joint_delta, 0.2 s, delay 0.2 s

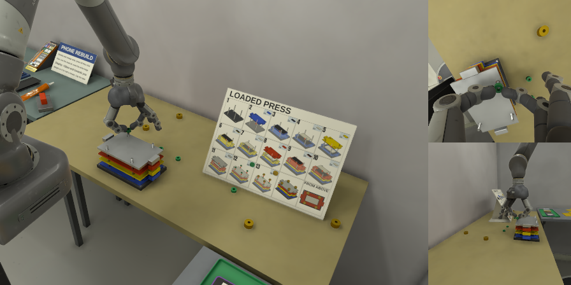R joints -18 39 -11 114 5 33 19, 547 73 116, 1 -1 -100, 86 -50 1, 10, tips 0 -19 159, 30 95 176, 0 13 160, -30 95 176. Torso joints 856. Base. Camera -243 -576 794, 75 31 -58, 43 -90 7

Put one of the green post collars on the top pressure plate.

R503507503499505491500490t500510495i500500500m500485492r500500500 B500500500
